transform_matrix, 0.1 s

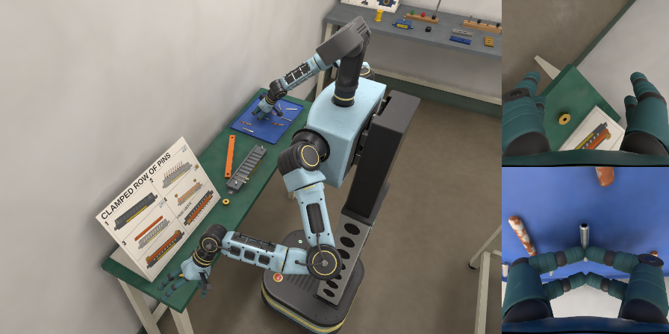R 543 -348 9, 45 -4 -89, 10 100 0, 0, tips 19 -7 108, 19 8 109, -19 7 108, -19 -6 108. L 240 600 84, 23 50 -84, 50 68 54, 112, tips 19 66 131, 19 -66 131, -19 -66 131, -19 66 131. Base. Camera -191 911 1134, 37 -59 -72, -85 -53 1
right matrix: -0.887 0.095 0.452 0.543 0.086 0.995 -0.042 -0.348 -0.453 0.001 -0.891 0.009; gripper: 0.000; thumb: 0.019 -0.007 0.108; index: 0.019 0.008 0.109; middle: -0.019 0.007 0.108; ring: -0.019 -0.006 0.108
left matrix: -0.836 0.499 0.229 0.240 0.541 0.678 0.497 0.600 0.093 0.539 -0.837 0.084; gripper: 0.112; thumb: 0.019 0.066 0.131; index: 0.019 -0.066 0.131; middle: -0.019 -0.066 0.131; ring: -0.019 0.066 0.131
base: 0.000 0.000 0.000

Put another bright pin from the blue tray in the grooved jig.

right matrix: -0.887 0.096 0.452 0.542 0.086 0.995 -0.042 -0.348 -0.454 0.001 -0.891 0.009; thumb: 0.019 -0.006 0.107; index: 0.019 0.003 0.106; middle: -0.019 0.005 0.106; ring: -0.019 -0.004 0.106
left matrix: -0.836 0.499 0.230 0.241 0.542 0.679 0.495 0.599 0.091 0.538 -0.838 0.084
